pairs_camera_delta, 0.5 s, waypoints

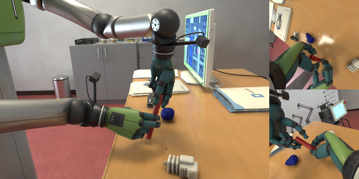R 53 90 570, 73 20 65, 65 7 -76, 9, tips 15 34 124, 23 59 125, 6 58 124, -10 43 56, -22 42 51. L 73 37 578, -31 95 -8, -38 -20 -90, 36, tips 15 -21 124, 24 -72 125, 6 -73 126, -10 -40 66, -21 -39 60. Camera 333, -5 -95 -31

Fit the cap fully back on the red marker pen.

R: position x=+0 y=+9 z=+4 rotation rx=+1.2 ry=-0.2 rz=-0.3 grip=-9 thumb thumb_x=+1 thumb_y=+17 thumb_z=-6 index index_x=-1 index_y=-10 index_z=-4 middle middle_x=-1 middle_y=-9 middle_z=-4 ring ring_x=+0 ring_y=+0 ring_z=+0 little little_x=+0 little_y=+0 little_z=+0 | L: position x=+0 y=+9 z=+4 rotation rx=+0.6 ry=-0.1 rz=+0.1 thumb thumb_x=+0 thumb_y=+1 thumb_z=+0 middle middle_x=+0 middle_y=+0 middle_z=+0 ring ring_x=+0 ring_y=+0 ring_z=+0 little little_x=+0 little_y=+0 little_z=+0
